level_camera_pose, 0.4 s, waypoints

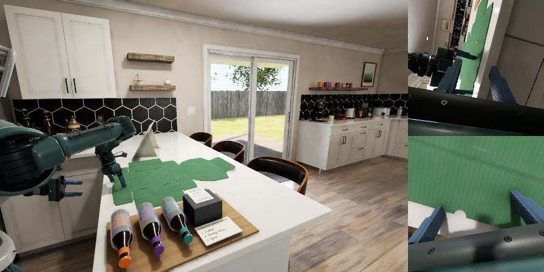R -479 450 964, 16 97 19, 81 -1 -59, 110. L -606 423 839, 98 12 16, -11 99 -6, 46. Base. Camera 466, 0 20 98, 100 1 0
R380613491516597519581499441110 L348606460598512516489599494046 B500500500

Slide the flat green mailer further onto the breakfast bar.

R390605496517596521578500437110
